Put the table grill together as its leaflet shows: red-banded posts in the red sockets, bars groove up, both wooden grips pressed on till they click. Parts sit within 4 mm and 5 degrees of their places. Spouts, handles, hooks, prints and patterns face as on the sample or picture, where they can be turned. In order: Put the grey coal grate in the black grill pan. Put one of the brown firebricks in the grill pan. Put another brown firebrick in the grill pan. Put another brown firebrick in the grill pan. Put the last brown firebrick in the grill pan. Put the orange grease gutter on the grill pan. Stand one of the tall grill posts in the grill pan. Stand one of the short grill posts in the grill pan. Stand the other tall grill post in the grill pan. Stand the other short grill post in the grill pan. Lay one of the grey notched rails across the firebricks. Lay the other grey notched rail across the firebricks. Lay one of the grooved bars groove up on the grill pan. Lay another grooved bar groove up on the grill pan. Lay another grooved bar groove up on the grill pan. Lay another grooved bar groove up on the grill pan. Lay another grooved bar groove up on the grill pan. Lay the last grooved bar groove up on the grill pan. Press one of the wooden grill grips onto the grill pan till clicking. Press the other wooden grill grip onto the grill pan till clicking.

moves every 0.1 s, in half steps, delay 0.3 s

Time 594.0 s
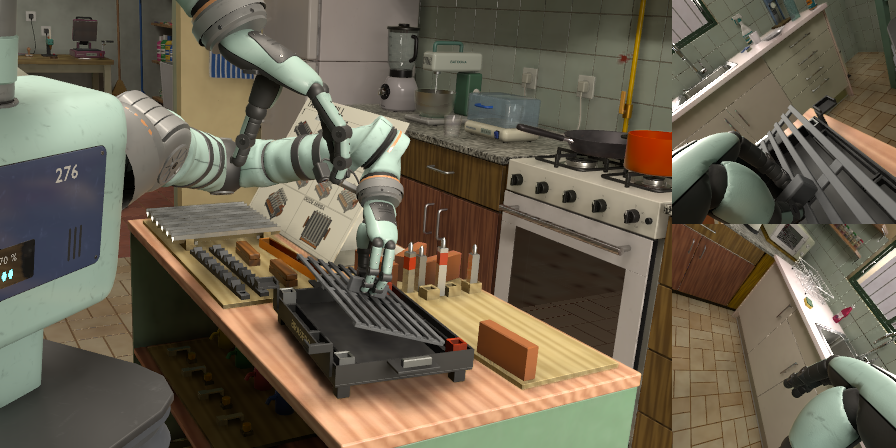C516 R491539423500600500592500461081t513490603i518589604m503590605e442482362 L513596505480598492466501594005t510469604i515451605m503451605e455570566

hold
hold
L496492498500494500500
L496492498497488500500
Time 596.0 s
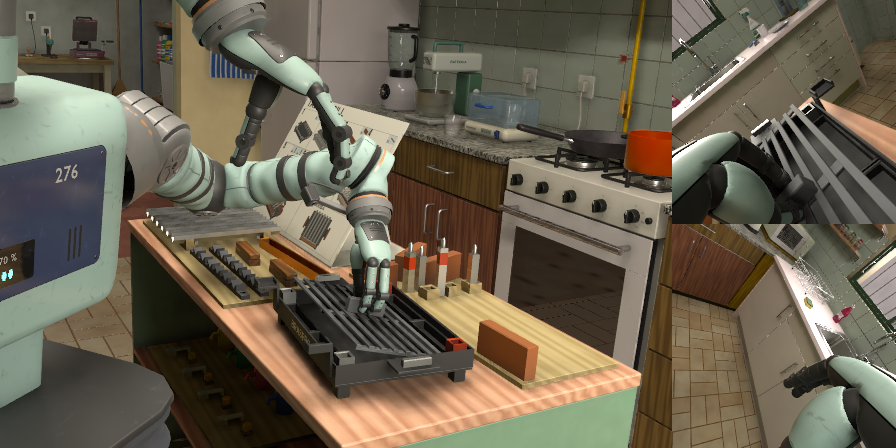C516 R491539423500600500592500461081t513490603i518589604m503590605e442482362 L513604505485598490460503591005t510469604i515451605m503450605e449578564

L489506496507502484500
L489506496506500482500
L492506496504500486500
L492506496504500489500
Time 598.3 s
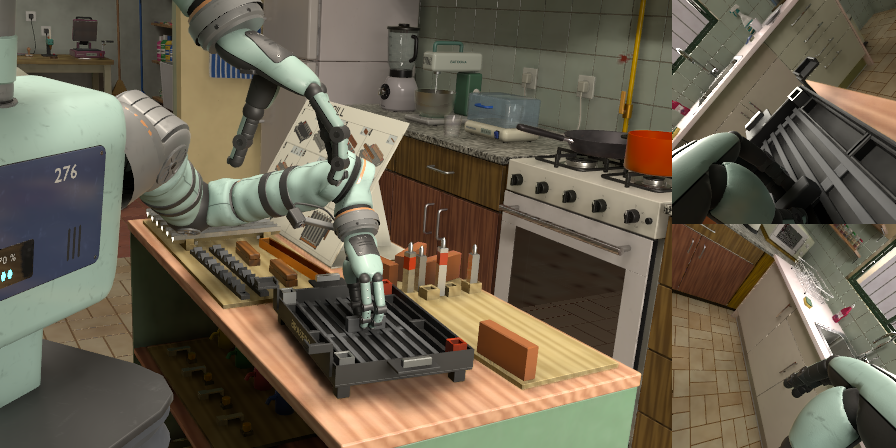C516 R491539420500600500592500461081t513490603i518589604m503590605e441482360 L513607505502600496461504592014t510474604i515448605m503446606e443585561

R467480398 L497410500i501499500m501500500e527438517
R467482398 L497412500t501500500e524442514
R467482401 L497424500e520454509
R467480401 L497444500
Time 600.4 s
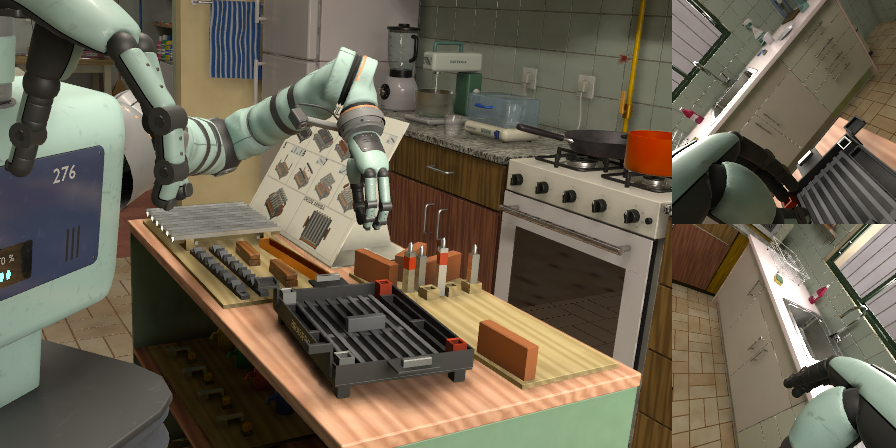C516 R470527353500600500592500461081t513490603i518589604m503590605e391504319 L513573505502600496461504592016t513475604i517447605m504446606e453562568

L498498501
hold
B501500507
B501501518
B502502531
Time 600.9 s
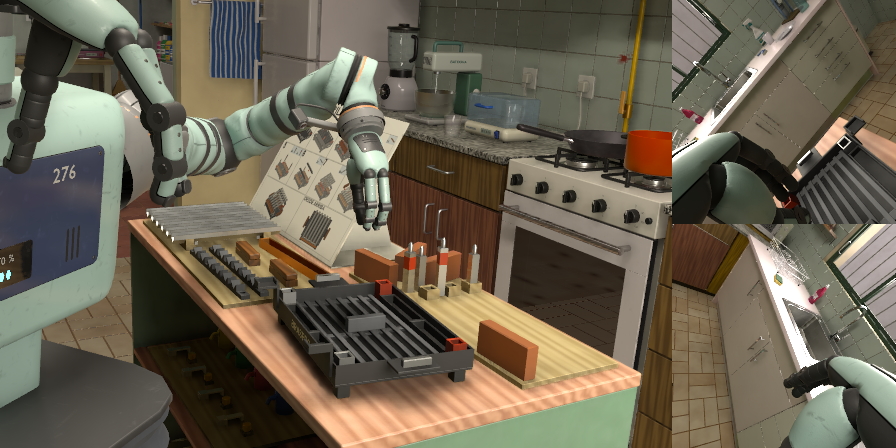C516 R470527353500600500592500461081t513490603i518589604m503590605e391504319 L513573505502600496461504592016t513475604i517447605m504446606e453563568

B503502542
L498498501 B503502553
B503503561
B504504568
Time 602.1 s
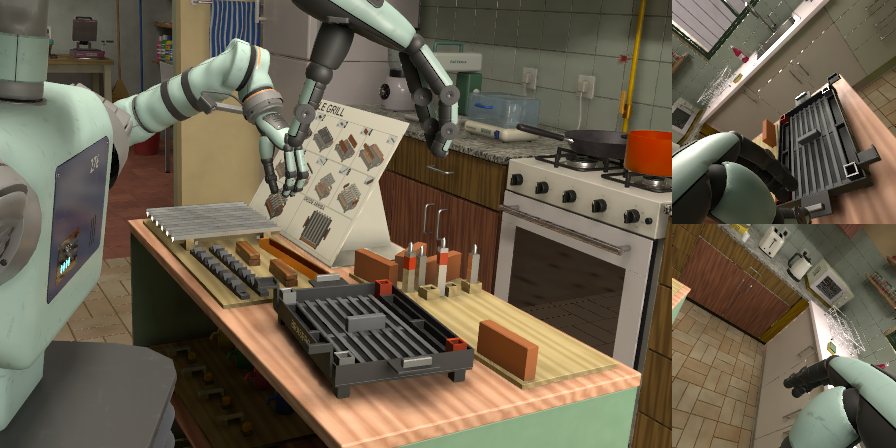C516 R509527392500600500600500506081t513490603i518589604m503590605e453504326 L479573548503600497424504565016t513475604i517447605m504446606e397563577

B502502531
B502501518
hold
hold
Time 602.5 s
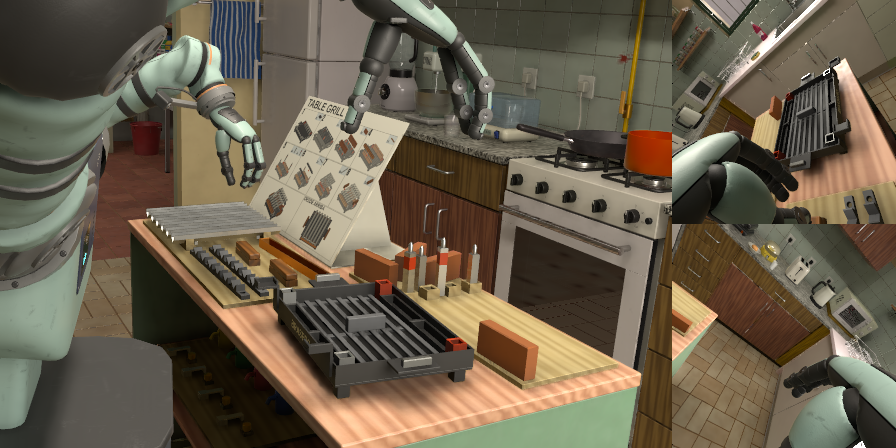C516 R517527410500600500597500523081t513490603i518589604m503590605e473504336 L462573559504600498414504551016t513475604i517447605m504446606e377563574

hold
hold
hold
hold
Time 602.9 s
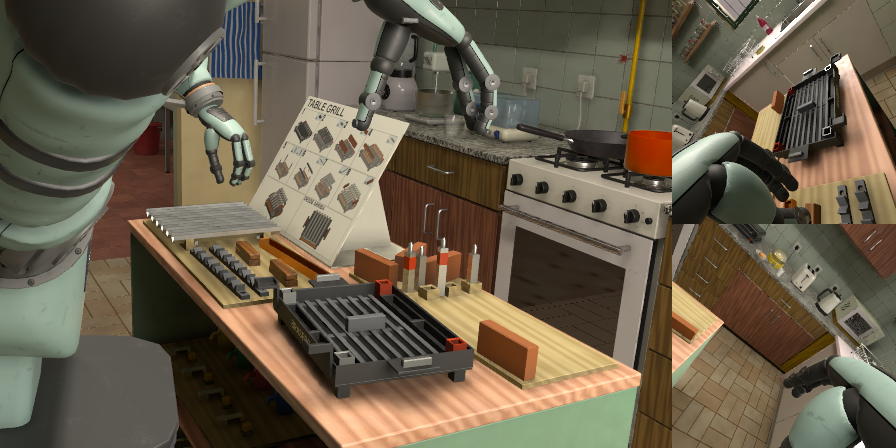C516 R519527414500600500597500526081t513490603i518589604m503590605e477505338 L459573560504600498413504549016t513475604i517447605m504446606e373563573

L514502504502500499500t500501500i500499500m500499500
L533506509t500506500i500494500m500494500
L557512513504500499500
L577518520509500498500
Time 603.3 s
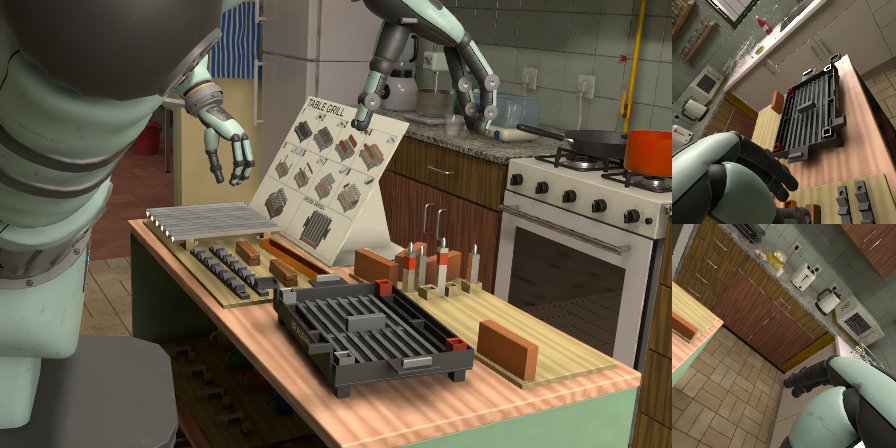C516 R518527413500600500597500526081t513490603i518589604m503590605e477505338 L459573560504600498413504549016t513475604i517447605m504446606e374563573

L591520524509498495500
L598522526509498495500
L601522527509500495500e583468523
L599522528509500495500e586482518
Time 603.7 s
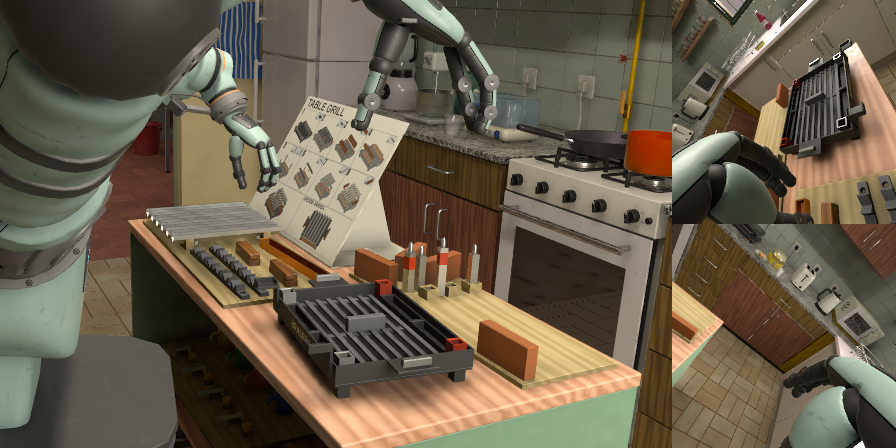C516 R518527413500600500597500526081t513490603i518589604m503590605e477505338 L471577564504600501413503549026t513480604i517441605m504441606e383559578

L598522529511498494500e590504513
L599522528511498494500e595532506
L602524528511500494500
L604522527511500494500
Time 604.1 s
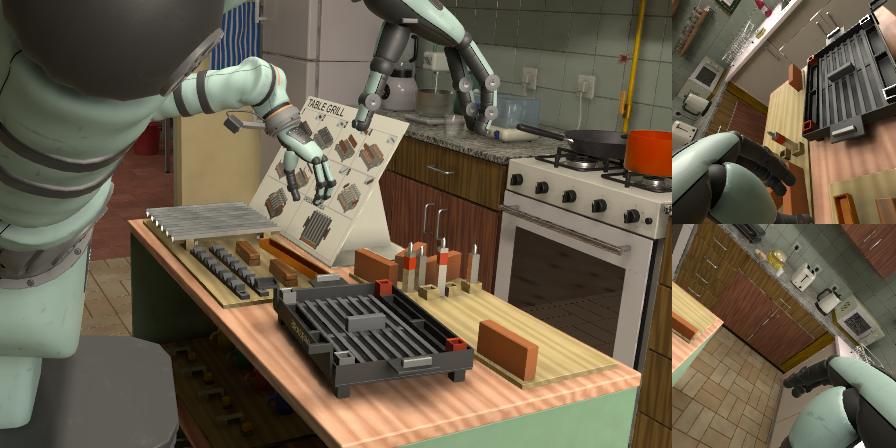C516 R519527414500600500597500526081t513490603i518589604m503590605e477504338 L493583570506600507413501549027t513481604i517441605m504441606e400552583

L602524525509498495500
L598526524509500495500
L583534518509500495500
L563542511507500497500
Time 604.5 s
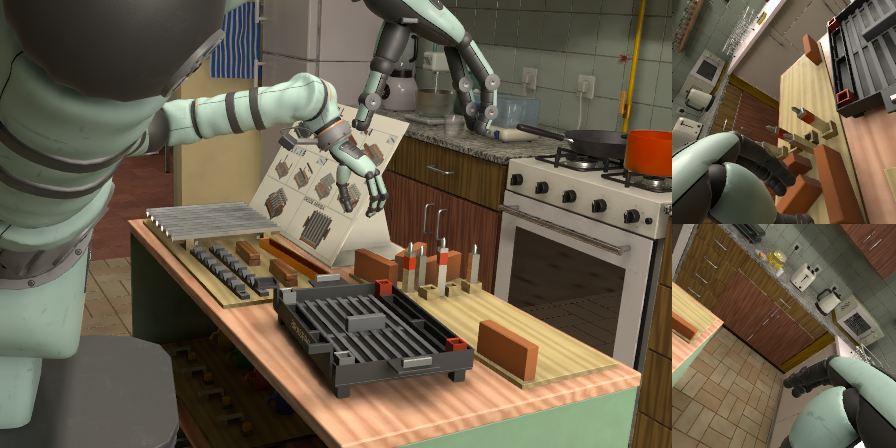C516 R519527414500600500597500526081t513490603i518589604m503590605e477505338 L516588577508599514413500549027t513481604i517441605m504441606e422560583

L535540505505500496500
L511532501
L500516500
L499502498
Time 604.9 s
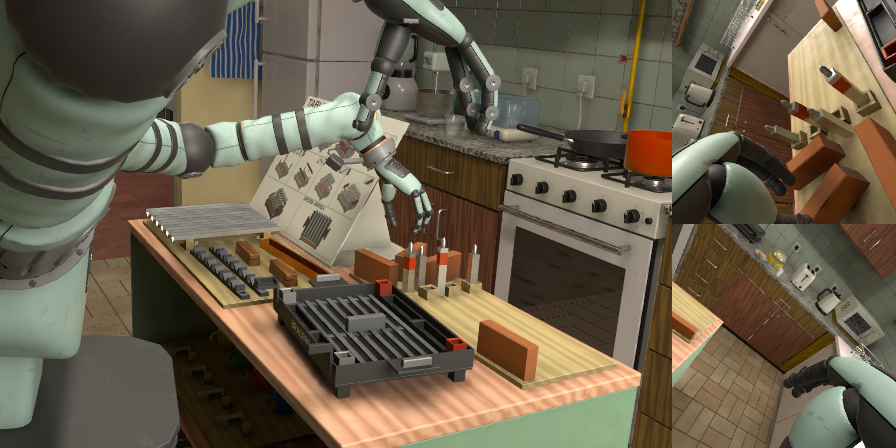C516 R519527413500600500597500526081t513490603i518589604m503590605e477505338 L534597582509598519413499548027t513481604i517441605m504441606e440567577

hold
hold
L500506497
L500516497
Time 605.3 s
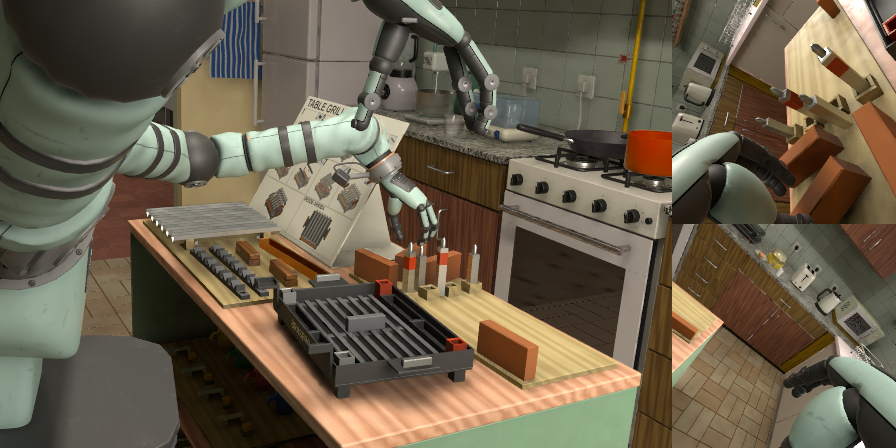C516 R518527413500600500597500526081t513490603i518589604m503590605e477505338 L536601583511597520412500548027t513481604i517441605m504441606e441569576

L499520498500498500500
L499520498
L499518498
L497514500
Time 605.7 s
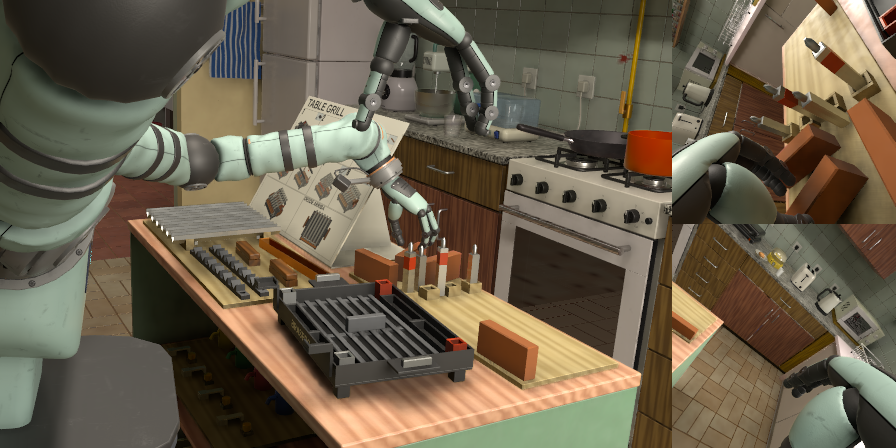C516 R519527413500600500597500526081t513490603i518589604m503590605e477505338 L536604582511597520412500548027t513481604i517441605m504441606e441571575

L499506498
L499500498
hold
Lt500497500i500502500m500503500
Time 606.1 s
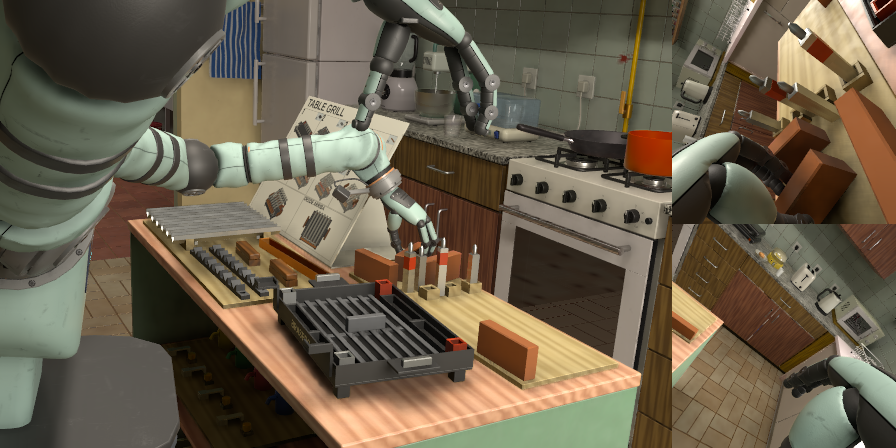C516 R519527413500600500597500526081t513490603i518589604m503590605e477505338 L536608582510597520412500548027t513481604i517441605m504441606e441573575

Lt500495500i500504500m500506500
Lt500495500i500504500
Lt500495500i500504500m500506500
Lt500496500i500504500m500506500
Lt500499500i500504500m500506499
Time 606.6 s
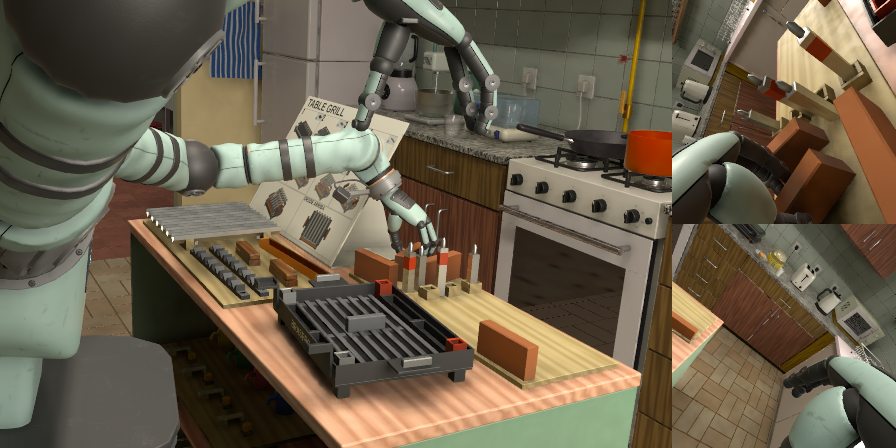C516 R519527413500600500597500526081t513490603i518589604m503590605e477505338 L536608582511597520412500548024t513479604i517442605m504443606e441573574

Lt500501500i500505500m500501499
Li500505500
Lt500496499i500501500m500502499
Lt501490498i500502499m500504499
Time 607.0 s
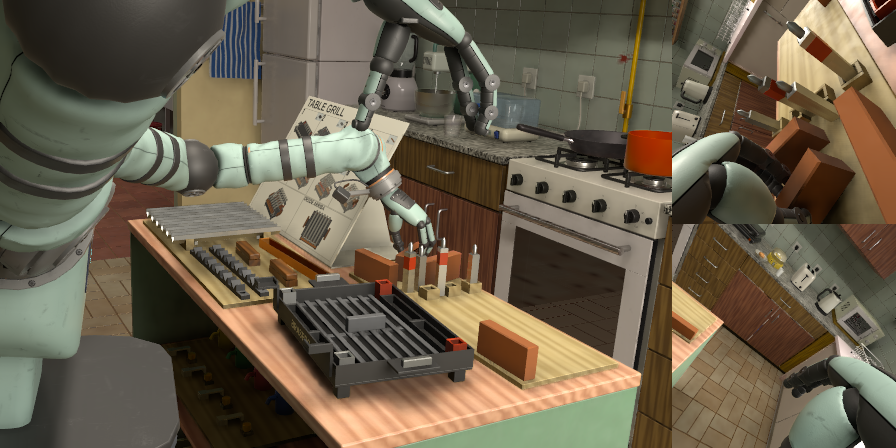C516 R519527413500600500597500526081t513490603i518589604m503590605e477505338 L536608582511597520412500548016t513476605i517447605m504448606e441573574

Lt501486497i500504498m500506499
Lt501486496i500506497
Li500507497m500506498
hold
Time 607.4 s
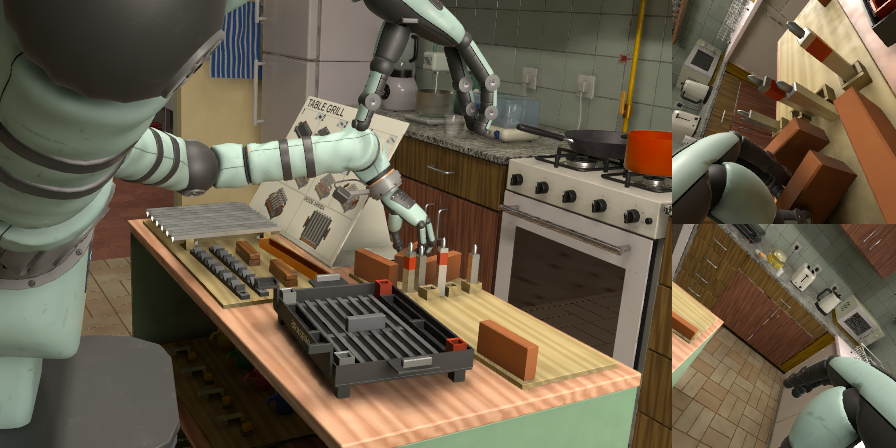C516 R519527413500600500597500526081t513490603i518589604m503590605e477505338 L536608582511597520412500548015t513477605i517449606m504449605e441573574

Li500507498
hold
L499494498
L499480498
L499462498
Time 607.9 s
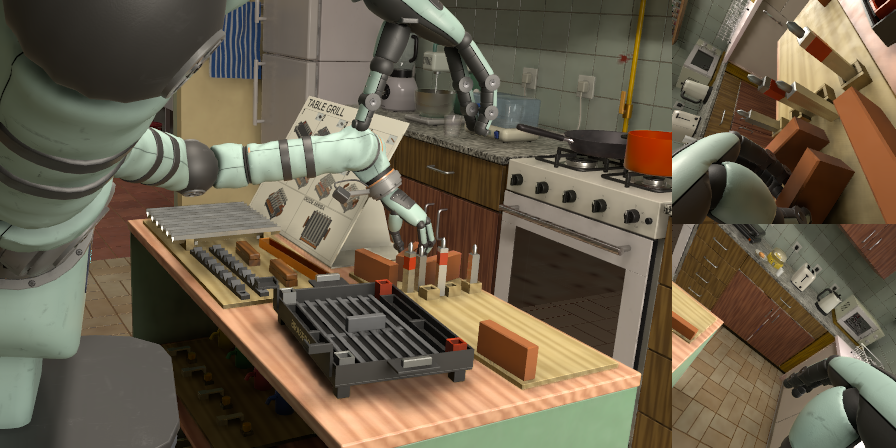C516 R519527413500600500597500526081t513490603i518589604m503590605e477505338 L536608582511597520412500548013t513475604i518448605m503449606e441573574

L497444497
L496432495
L497430490500498500500
L498432481500494500500
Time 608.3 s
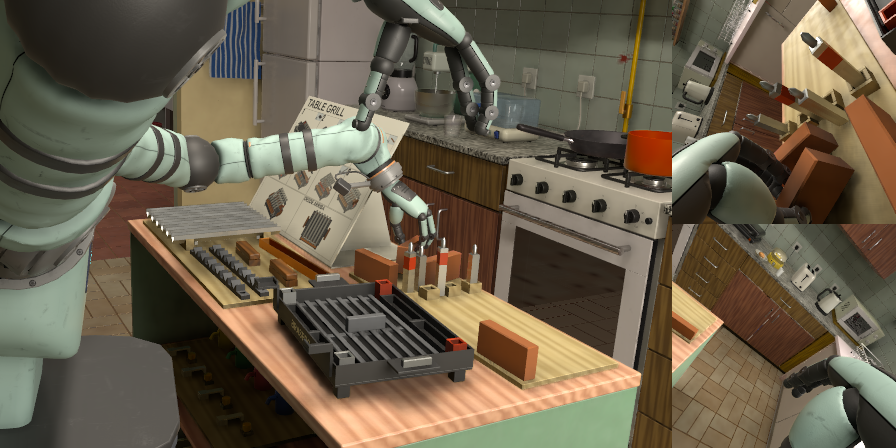C516 R519527414500600500597500526081t513490603i518589604m503590605e477505338 L536603582511597520412500548013t513475604i518448605m503449606e441571575

L500436464500490500500
L500444449500484500500
L501456425500478500500
L502464403499472498500
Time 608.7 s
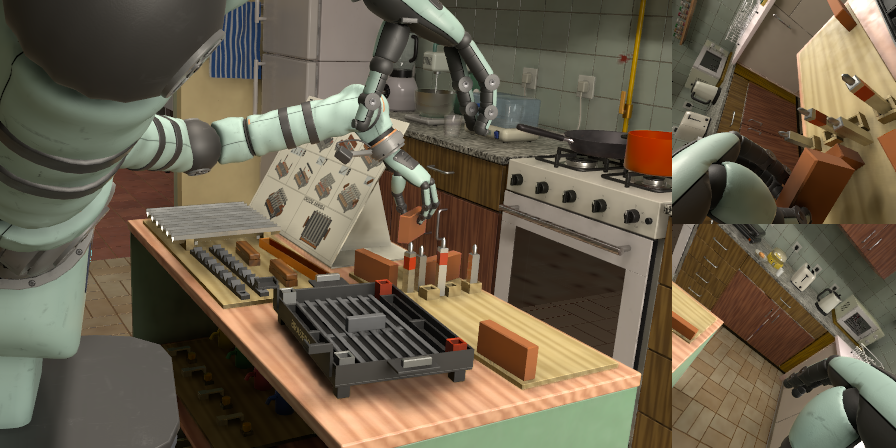C516 R519527414500600500597500526081t513490603i518589604m503590605e477505338 L536589579510597520411500545013t513475604i518448605m503449606e442564577

L502474393499468498500
L502480391500468500500
L502482391500468500500t500488497m501507497e554494475
L502482391497468500500
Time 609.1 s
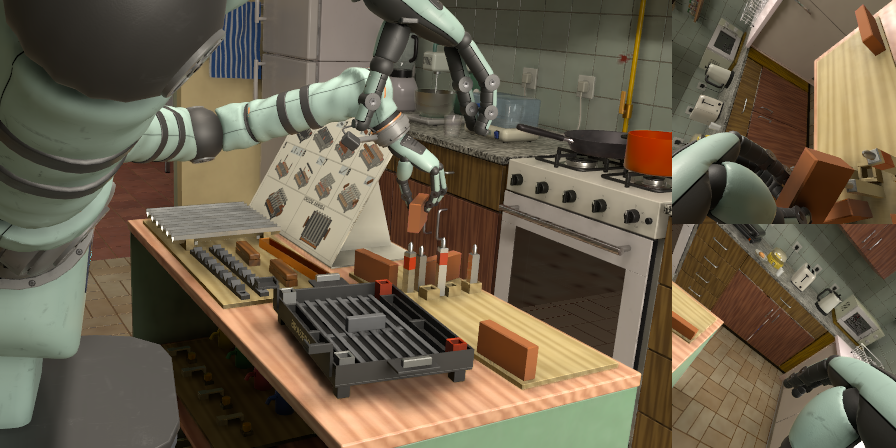C516 R519527414500600500597500526081t513490603i518589604m503590605e477505338 L537581562506597522404500528013t513475604i518448605m503449606e443559577

L502482391497466500500
L500482392499466498500
L500482392499468498500
L500484392498468501500
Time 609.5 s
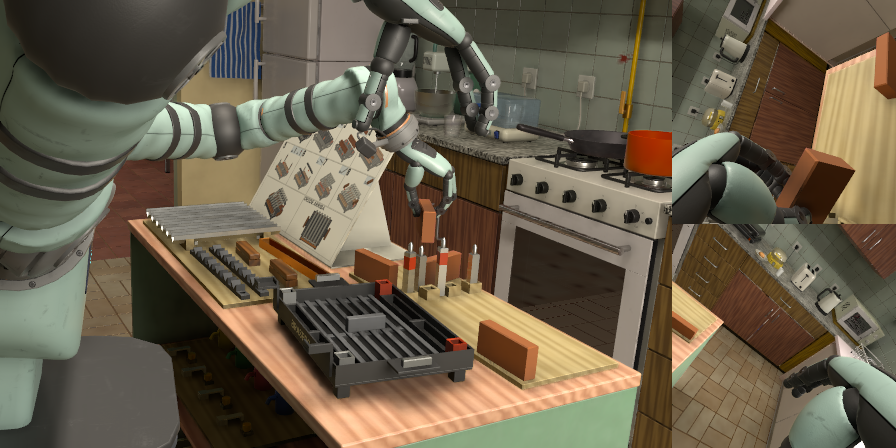C516 R519527413500600500597500526081t513490603i518589604m503590605e477505338 L537578538501597523400500503014t513475605i518449605m504449606e454557572

L501496396498468501500
L502512406499470498500
L499534429499478498500
L499552454497486500500e524526460
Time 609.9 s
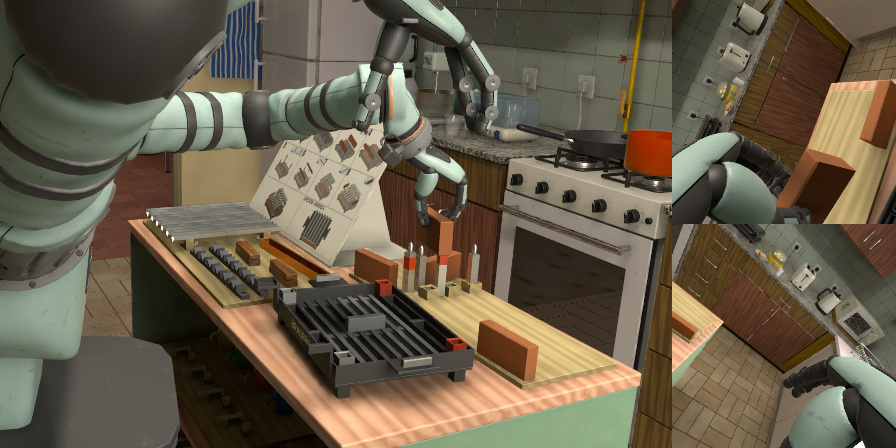C516 R519527413500600500597500526081t513490603i518589604m503590605e477505338 L538575514495597523402500479014t513476605i518449605m504450606e471549560

L498564478497492500500e511546478
L497566493
L496552498
L498534501
